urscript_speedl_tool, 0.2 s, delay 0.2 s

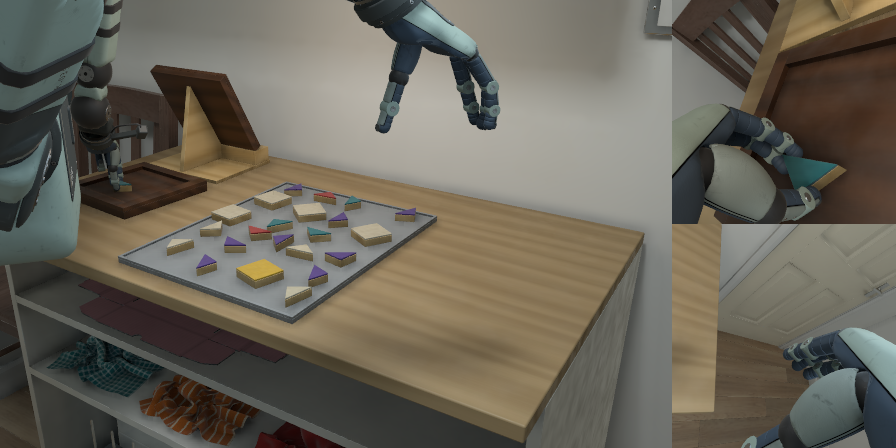R 94 162 661, 0 100 0, 96 0 30, 81, tips 13 -10 103, 18 89 104, 3 90 105, -11 90 102. L -450 464 1348, 6 100 2, 27 1 -96, 23, tips 14 -20 105, 20 -57 106, 5 -54 105, -8 -35 51. Base. Camera 499, 0 38 92, 100 0 0

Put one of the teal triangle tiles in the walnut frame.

speedl(in_tool([0.000, 0.000, 0.000, 0.00, 0.00, 0.00]), a=5) # right
rq_move(0) # right
set_thumb([0.000, 0.000, 0.000]) # right
set_index([0.000, 0.000, 0.000]) # right
set_middle([0.000, 0.000, 0.000]) # right
set_ring([0.000, 0.000, 0.000]) # right
speedl(in_tool([0.000, 0.000, 0.000, 0.00, 0.00, 0.00]), a=5) # left
rq_move(171) # left
set_thumb([-0.001, 0.005, 0.001]) # left
set_index([0.002, -0.005, 0.001]) # left
set_middle([0.000, -0.007, 0.000]) # left
set_ring([0.000, 0.000, 0.000]) # left
set_base([0.000, 0.000, 0.00])
